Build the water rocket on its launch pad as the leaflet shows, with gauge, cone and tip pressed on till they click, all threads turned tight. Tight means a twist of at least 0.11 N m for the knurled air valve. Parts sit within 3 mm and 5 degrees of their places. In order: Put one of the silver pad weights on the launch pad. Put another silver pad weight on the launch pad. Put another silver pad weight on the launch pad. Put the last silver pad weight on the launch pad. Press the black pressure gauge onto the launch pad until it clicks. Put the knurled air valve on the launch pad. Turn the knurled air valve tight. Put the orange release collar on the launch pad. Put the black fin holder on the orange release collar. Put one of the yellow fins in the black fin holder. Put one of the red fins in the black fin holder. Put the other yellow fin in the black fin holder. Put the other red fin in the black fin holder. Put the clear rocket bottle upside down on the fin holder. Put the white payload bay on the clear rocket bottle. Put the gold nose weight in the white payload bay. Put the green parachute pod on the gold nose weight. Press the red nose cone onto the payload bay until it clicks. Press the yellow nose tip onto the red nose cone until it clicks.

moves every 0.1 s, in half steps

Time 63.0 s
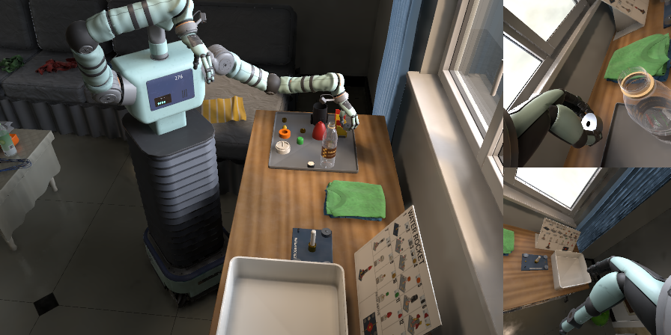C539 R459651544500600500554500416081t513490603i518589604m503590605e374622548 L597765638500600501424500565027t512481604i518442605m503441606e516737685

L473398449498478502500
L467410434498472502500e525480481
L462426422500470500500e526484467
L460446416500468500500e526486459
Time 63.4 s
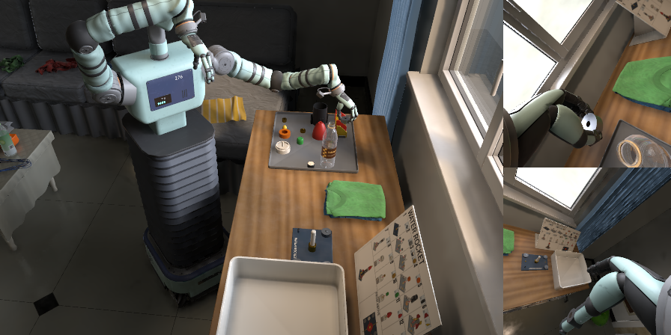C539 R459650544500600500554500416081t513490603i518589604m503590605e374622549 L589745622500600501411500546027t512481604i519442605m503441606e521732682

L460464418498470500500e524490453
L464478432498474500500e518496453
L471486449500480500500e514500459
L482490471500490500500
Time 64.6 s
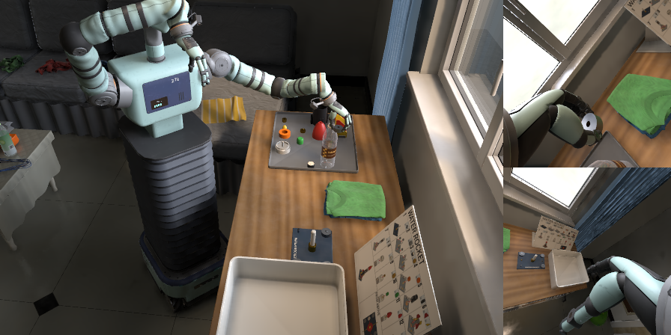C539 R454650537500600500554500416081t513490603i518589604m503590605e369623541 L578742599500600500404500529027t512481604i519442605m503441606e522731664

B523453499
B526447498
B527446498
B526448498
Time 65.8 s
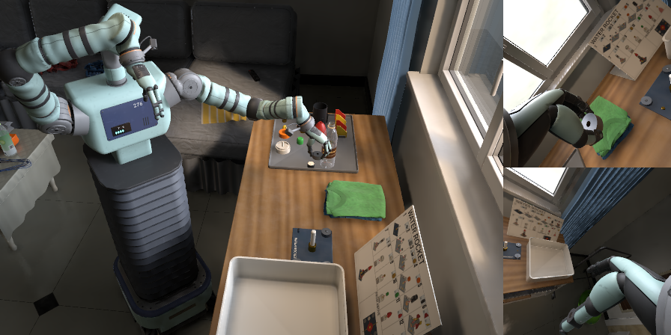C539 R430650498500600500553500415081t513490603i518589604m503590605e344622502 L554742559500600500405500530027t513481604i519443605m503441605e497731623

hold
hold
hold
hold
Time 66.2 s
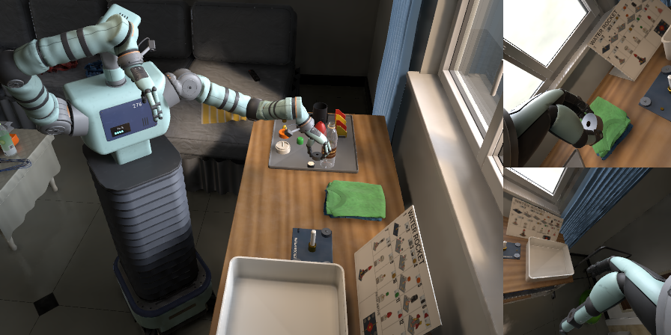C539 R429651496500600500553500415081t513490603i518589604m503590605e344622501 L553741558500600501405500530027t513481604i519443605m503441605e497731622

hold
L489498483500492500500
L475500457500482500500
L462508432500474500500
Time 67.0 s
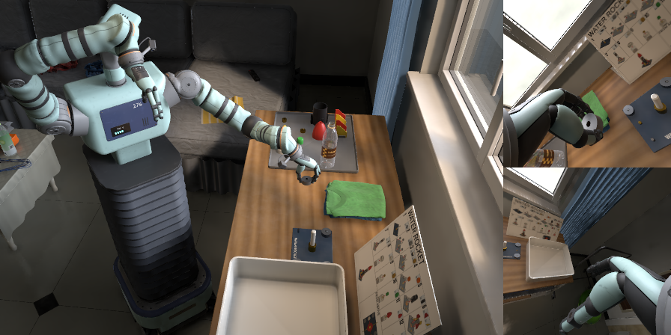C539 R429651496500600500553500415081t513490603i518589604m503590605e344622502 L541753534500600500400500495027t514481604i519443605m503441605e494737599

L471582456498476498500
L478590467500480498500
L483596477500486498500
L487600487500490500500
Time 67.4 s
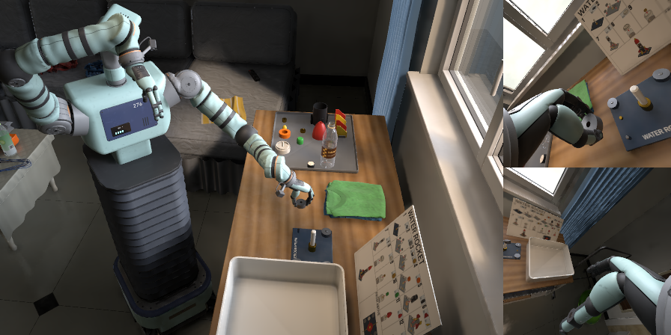C539 R429650497500600500553500415081t513490603i518589604m503590605e344622502 L537775527501600501402501481027t513481604i517442605m503441605e488743592

L492600493498492500500e490510493
R496498500 L496590496498494500500e494506494
L496576500498496500500e494506492
L498556502
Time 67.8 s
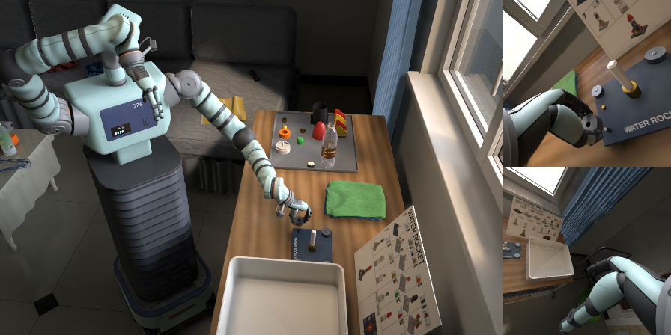C539 R429651496500600500553500415081t513490603i518589604m503590605e344622502 L537794525500600500403500477027t513481604i517442605m503441605e486745590

L498534502
L498514502
Lt499483496m501507498
hold
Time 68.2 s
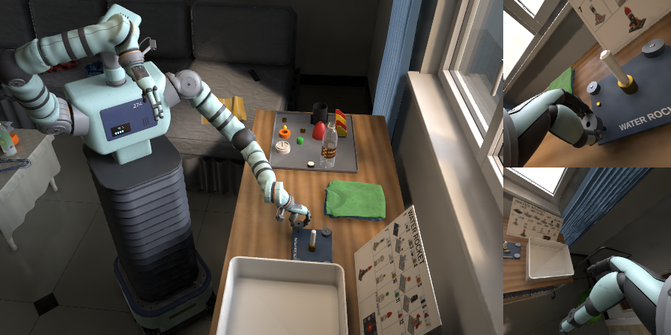C539 R429651496500600500553500415081t513490603i518589604m503590605e344622502 L537798526500600500403500477027t513481604i517442605m503441605e485745590

hold
L496496500502500498500
L496498494504500498500
L496500492504500498500
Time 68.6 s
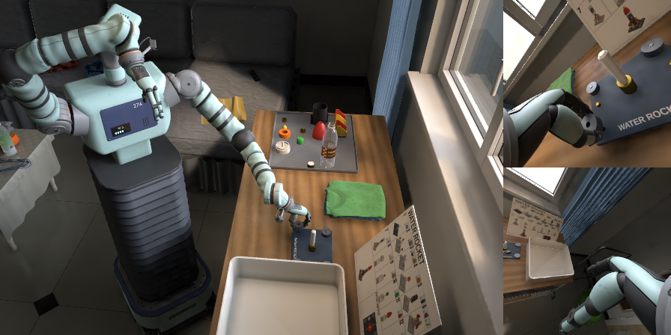C539 R429651496500600500553500415081t513490603i518589604m503590605e344622502 L537798525501600501403501477027t512481604i517443605m504441605e485745589

L496500494
L496500498
L498500500
L500500502
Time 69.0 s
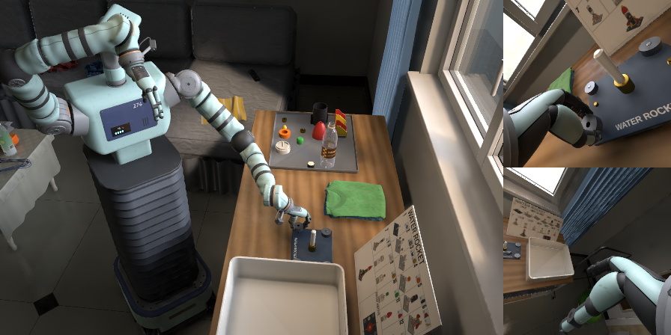C539 R429651496500600500553500415081t513490603i518589604m503590605e344622502 L537799524502600502403502477027t512481605i517443605m504441605e485745588

L500500504
L498500504
L498502502
L498506500
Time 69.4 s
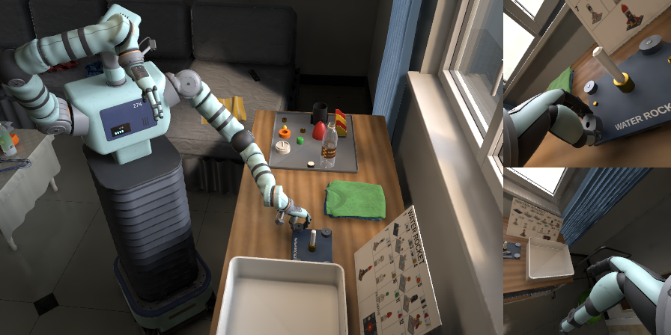C539 R429651496500600500553500415081t513490603i518589604m503590605e344622502 L537800525502600502403502477027t512481605i517443605m504441605e485745588

L498508502
L498506502
L498506502
L498504502
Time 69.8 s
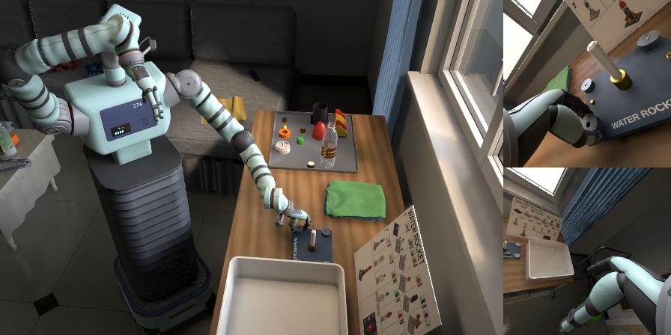C539 R429651496500600500553500415081t513490603i518589604m503590605e344622502 L537803524501600502403502477027t512481605i517443605m504441605e484745587

L498504502
L498506502t502483495i500508498
hold
hold
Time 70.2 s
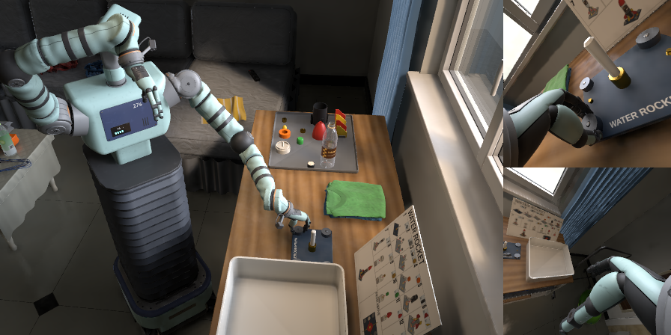C539 R429651496500600500553500415081t513490603i518589604m503590605e344622502 L537804525501600502403502477027t513481604i518443605m504441605e484746586

hold
Lt500491498i500505499m500504499
L498494502t500499500i500501500m500501500
Lt500501500i500499500m500499500
L498494502t500501500i500498500m500498500
L498492502t500501500i500498500m500497500
L498488502t500502500i500497500m500497500
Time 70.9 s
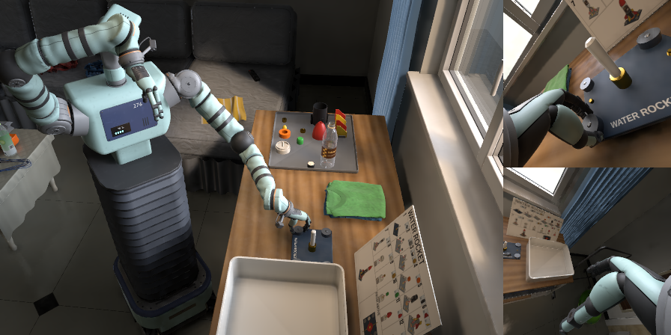C539 R429651496500600500553500415081t513490603i518589604m503590605e344622502 L537804525502600502403502477032t513484605i518440605m504439606e484746587

L498476508t500506500i500493500m500493500
L501464522500498500500t499507500i500493500
L510466558500494500500t499504500
L518474595500490500500t500501500e513502579
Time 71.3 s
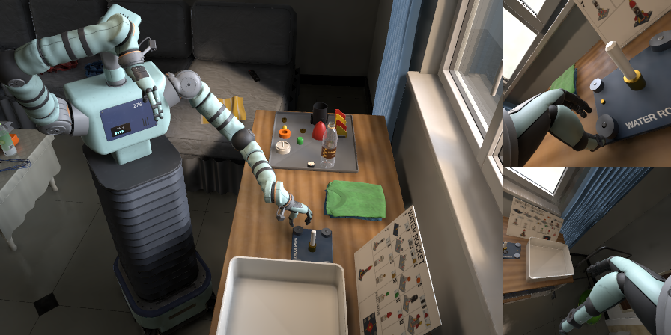C539 R429651496500600500553500415081t513490603i518589604m503590605e344622502 L538798531502600502403502475044t513490605i518434605m504432606e485747594

L523482611500488500500e514498589
L523488613500488502500
L523492615500488502500
L523492613500488500500
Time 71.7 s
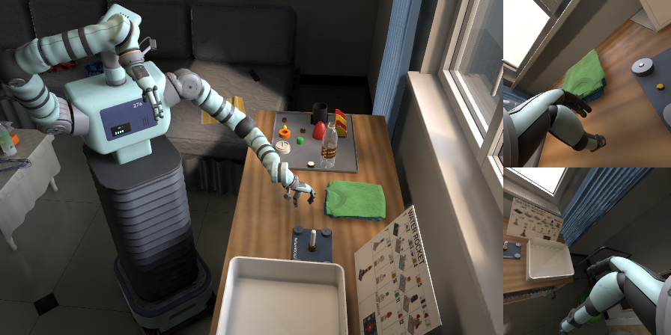C539 R429651497500600500553500415081t513490603i518589604m503590605e344622502 L544796556501600501406501467045t513489605i518433605m504432606e487746615

L523492611500488500500
L521494613500488500500e499474580
L521494613500488500500
L523496613500488500500
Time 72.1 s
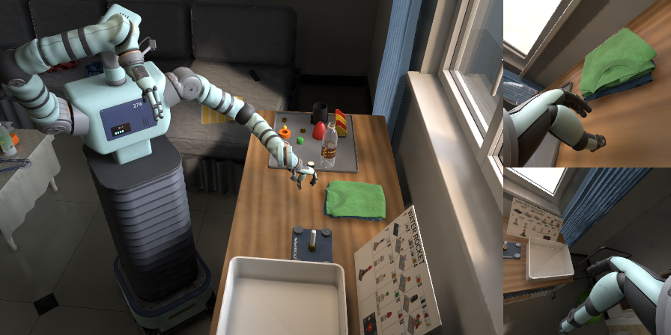C539 R429651496500600500553500415081t513490603i518589604m503590605e344622501 L549795581501600501409501458045t513489605i518433605m504432606e486741633

L523498613500488500500
L523498613500488500500
L523500611500490500500
L521502609500490500500
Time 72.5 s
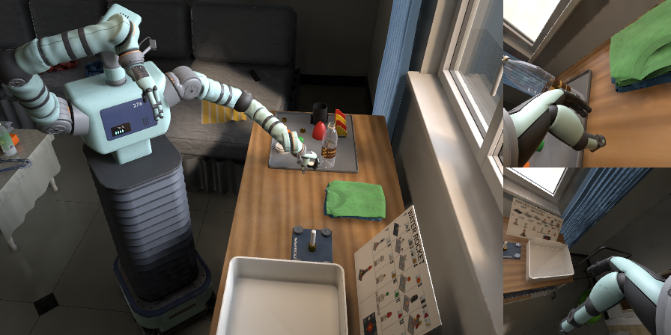C539 R429651496500600500553500415081t513490603i518589604m503590605e344622501 L555796606500600500413500451045t513489605i518433605m504432606e483734647

L518504601500490500500e492472539
L515506585502490500500e496478526
L510512558
L504516530500498498500
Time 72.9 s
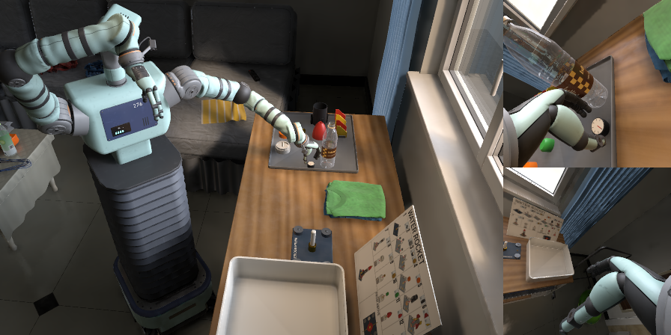C539 R429651497500600500553500415081t513490603i518589604m503590605e344623501 L559798624500600500416500445045t513489605i518433605m504432606e482730653

L501510512500498498500
hold
hold
hold
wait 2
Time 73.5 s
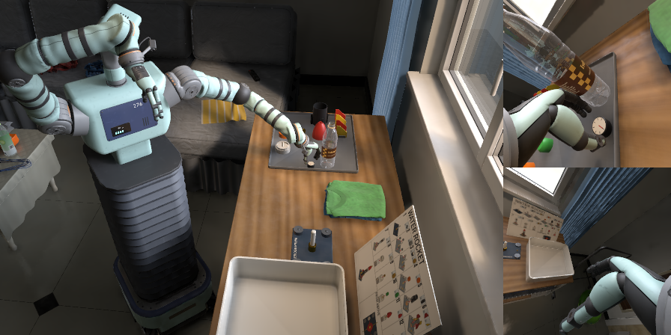C539 R429651496500600500553500415081t513490603i518589604m503590605e344623501 L559800626500600500417500445045t513489605i518433605m504432606e481730653

L498496498
hold
hold
hold
L500504500
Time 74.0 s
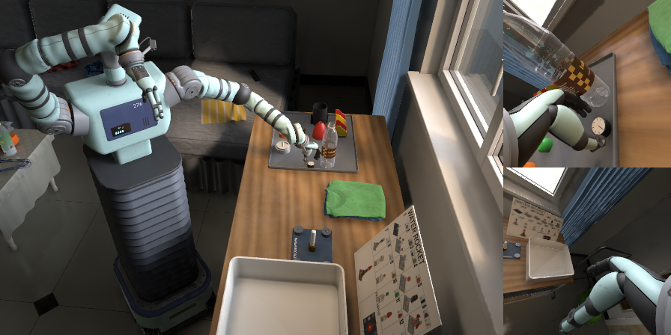C539 R429651496500600500553500415081t513490603i518589604m503590605e344623501 L559800625500600500417500445045t513489605i518433605m504432606e481730653

L500512498
L500516498
L498516500
L498510500
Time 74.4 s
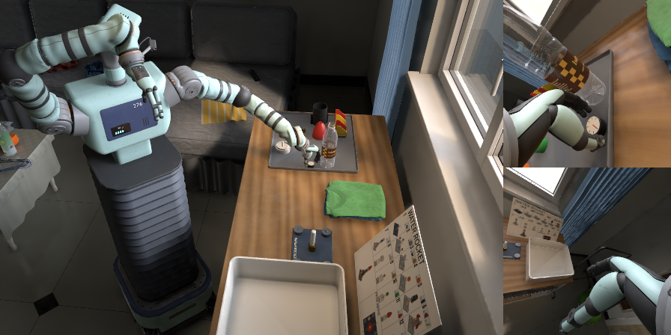C539 R429651496500600500553500415081t513490603i518589604m503590605e344623501 L560804625500600500417500445044t513489605i518433605m504432606e482733651

L498504500
L496502500
hold
hold
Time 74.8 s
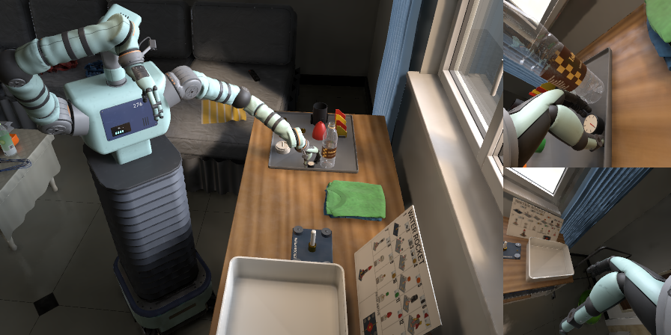C539 R429651496500600500553500415081t513490603i518589604m503590605e344623501 L560805625500600500417500445043t512488604i518433605m504432606e482733650

hold
Lt501494500i500505500m500506500
Lt501489500i500511500m500512500
Lt501488500i500512500m500513500
Lt500496499i500502500m500502499
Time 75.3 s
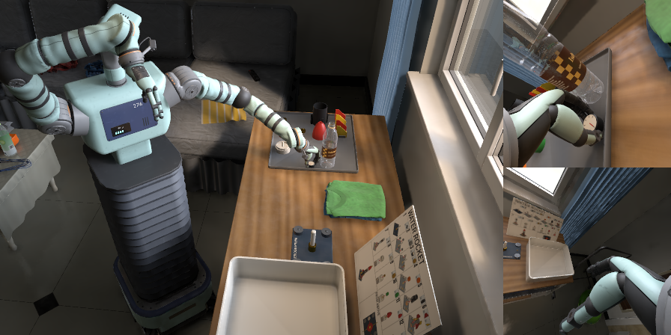C539 R429651496500600500553500415081t513490603i518589604m503590605e344623501 L560805625500600500417500445027t513481605i518442606m504442606e481733650

Lt501489497i499505498m500502498
Lt502478493i499511496m500505497
Lt502475491i499516495m500508497
Lt502477492m500509497
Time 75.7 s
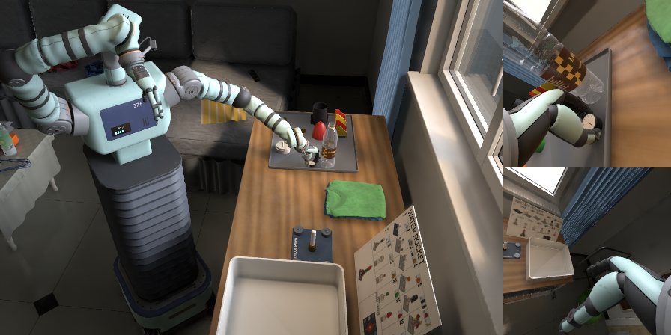C539 R429651496500600500553500415081t513490603i518589604m503590605e344623501 L560805625500600500417500445024t513478604i518441605m503440605e482733650

Lt501483495i499512497m500508498
Lt501485496
Lm501507498
Lt501484495
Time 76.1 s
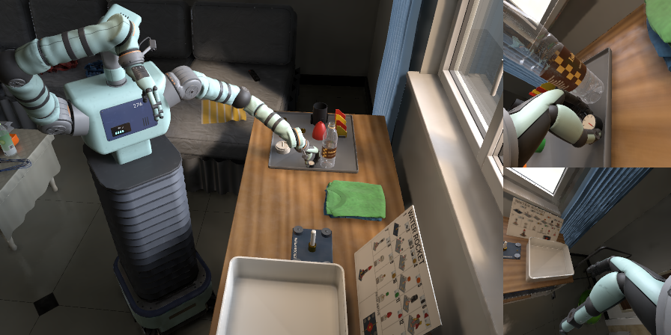C539 R429651496500600500553500415081t513490603i518589604m503590605e344623501 L560805625500600500417500445025t513479604i517442605m503441605e481733650

hold
L490486499
L476470497500502500500
L457464481500510500500
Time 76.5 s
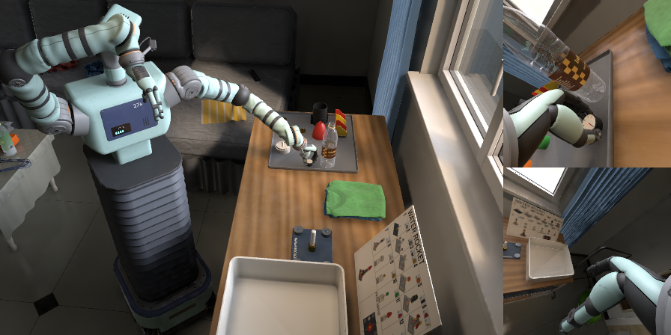C539 R429651496500600500553500415081t513490603i518589604m503590605e344623501 L556802624500600500416501446025t513479604i517442605m503441605e480732653

L435466452500520500500t501480494i500512497m500507498
L429472424498530500500t501478493i500514496m500508497e487490521
L438478408498538502500t502475491i500516495m501509497
L453482397500540502500
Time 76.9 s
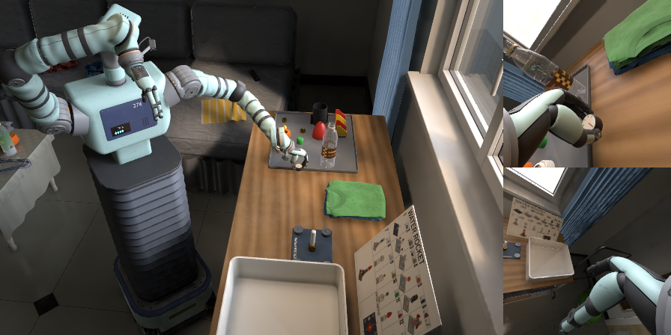C539 R429651496500600500553500415081t513490603i518589604m503590605e344623501 L543797607501600500405501468024t512478604i518443605m503441605e477730657

L463486392500540502500
L469488390498542502500
L473488387498544500500
L479490387498544500500
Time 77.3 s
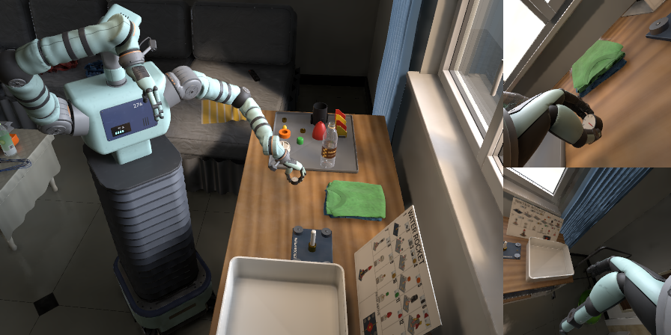C539 R429651496500600500553500415081t513490603i518589604m503590605e344623501 L537795583501600501400501499024t512478604i519443605m504441605e482733650

L483490387498542500500e535508444
L489492384498542500500
L495494384498544502500
L499494386498544502500
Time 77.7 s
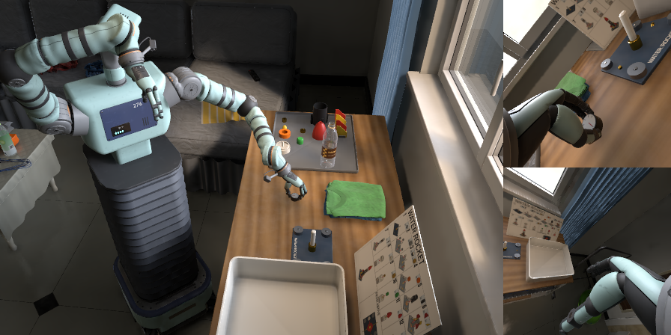C539 R429651496500600500553500415081t513490603i518589604m503590605e344622502 L535794557500600500405500531024t512478604i519443605m504441605e489736636

L505494385498542500500
L515496387498542498500
L525500388498542500500
L536502402498536500500
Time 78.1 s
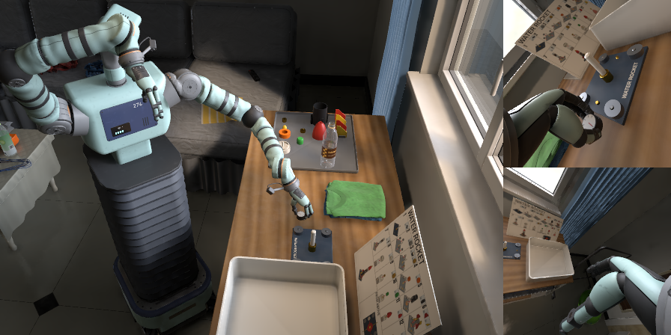C539 R429651496500600500553500415081t513490603i518589604m503590605e344622502 L540795533499600501419499559024t512478604i519443605m504441605e494737618

L547502421498526498500
L545506447498518498500
L534508474
L519506491
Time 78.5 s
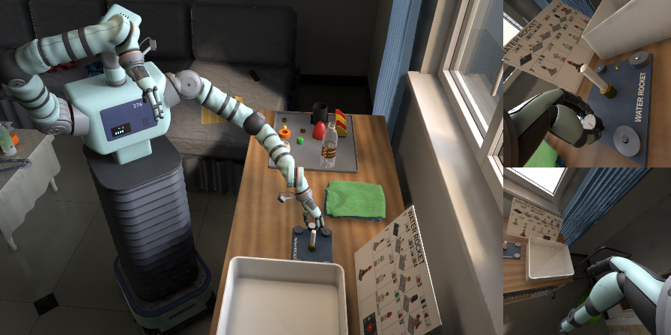C539 R429651496500600500553500415081t513490603i518589604m503590605e344622502 L548798523500600500426500567024t512478604i519443605m504441605e496735602

L506502500
hold
hold
hold
L496498500500502498500
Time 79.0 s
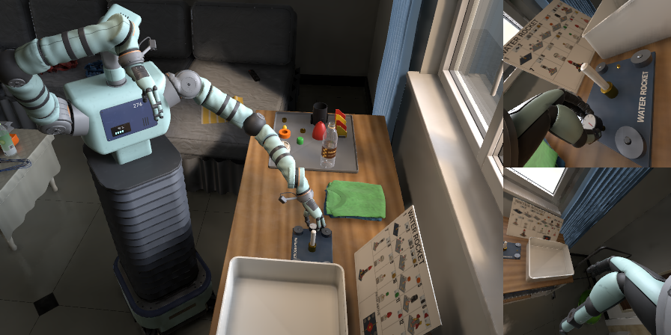C539 R429651496500600500553500415081t513490603i518589604m503590605e344622502 L549798523500600500426500567024t512478604i519443605m504441605e496735601

L492500500498500496500
L492502500496500496500
L494506500
L498508502500500498500
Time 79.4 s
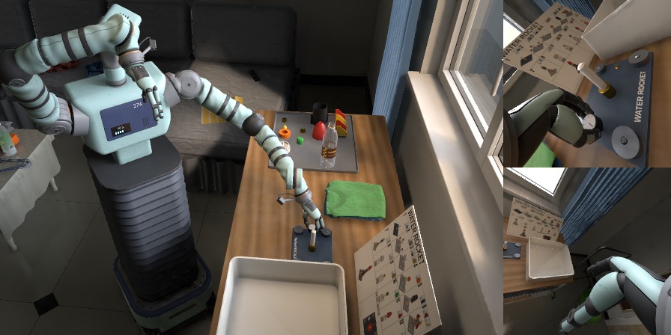C539 R429651496500600500553500415081t513490603i518589604m503590605e344622502 L548800523502600498426503567024t512478604i519443605m504441605e495736602

L498508502
L498506500t504476491
L498504500
L500502502
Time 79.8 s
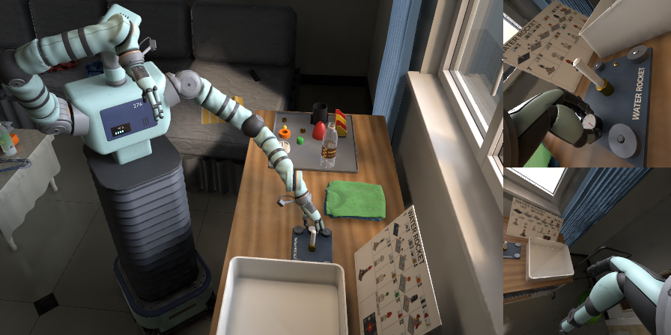C539 R429651496500600500553500415081t513490603i518589604m503590605e344622502 L548802523503600498426503567024t513478604i519442605m504441605e495737601

L500500502t502481494i498513496m500508497
L500500500t501484495i498511497m500507498
L500500500
L498502500m500506498
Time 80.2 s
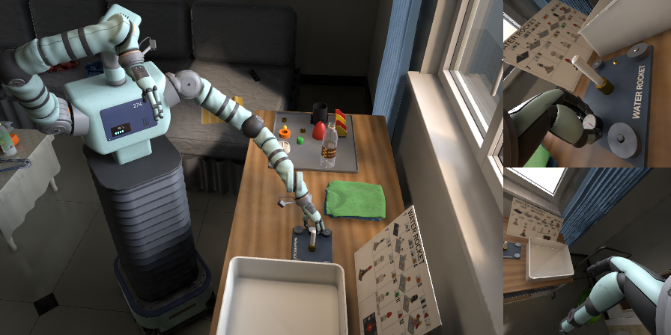C539 R429651496500600500553500415081t513490603i518589604m503590605e344622502 L549803523503600498426503567025t514479604i518442605m504441605e495737600

hold
hold
hold
L498498502
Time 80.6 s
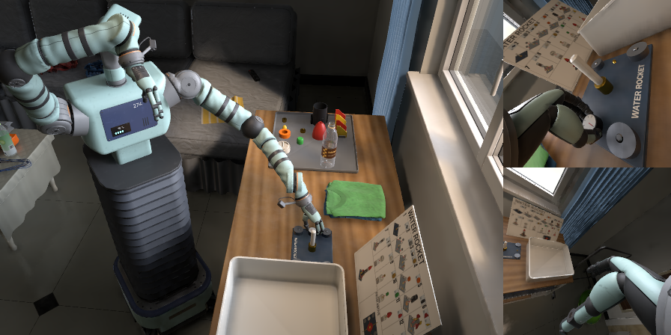C539 R429651496500600500553500415081t513490603i518589604m503590605e344622502 L549803523503600498426503567025t514479604i518442605m503441605e494737600

L498502502
L498506500
L498510500t500480494i500512496m501507498
L498514502t500478493i500514496
